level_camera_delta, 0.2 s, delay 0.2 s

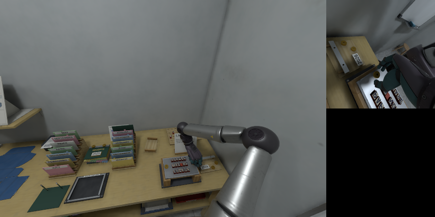R 197 663 410, -4 100 -1, 63 2 -78, 35, tips 15 21 124, 24 72 125, 6 71 125, -10 40 66, -21 39 60. Base. Camera 785, 0 54 84, 100 0 0

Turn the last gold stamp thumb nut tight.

R500505498503387500501t500499500i500500500m500500500r500500499l500500500 B500500500
